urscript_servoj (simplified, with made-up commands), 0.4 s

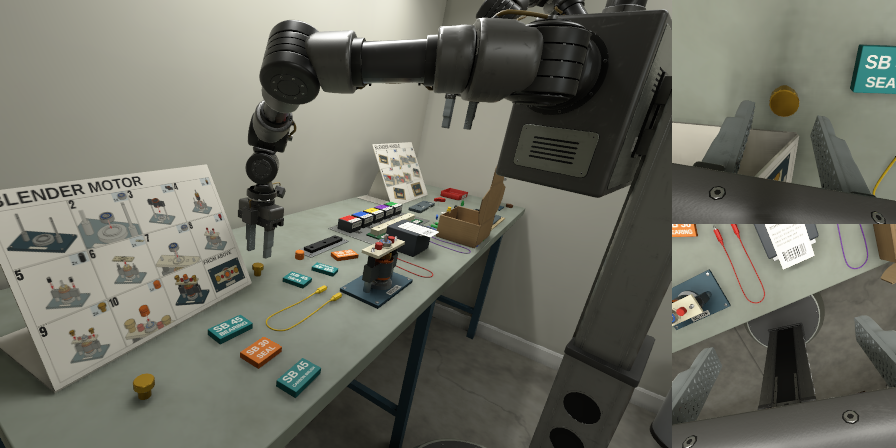R joints 142 12 -118 128 -46 31 -154, 376 -94 416, 0 0 -100, 0 -100 0, 110. L joints 87 39 -126 74 -53 7 49, 562 407 71, 0 0 -100, -98 -19 0, 48. Torso joints 901. Base. Camera -152 878 447, 66 -68 -32, -68 -72 11
right: servoj([2.4738, 0.2021, -2.0636, 2.2342, -0.8057, 0.5368, -2.6915])
right: rq_move(0)
left: servoj([1.5158, 0.6746, -2.1925, 1.2889, -0.9226, 0.1293, 0.8583])
left: rq_move(145)
set_torso([0.901])
set_base([0.000, 0.000, 0.0000])

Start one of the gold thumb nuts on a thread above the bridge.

left: servoj([1.5079, 0.6664, -2.2059, 1.2793, -0.9041, 0.1309, 0.8008])
set_base([0.000, 0.000, -0.0006])
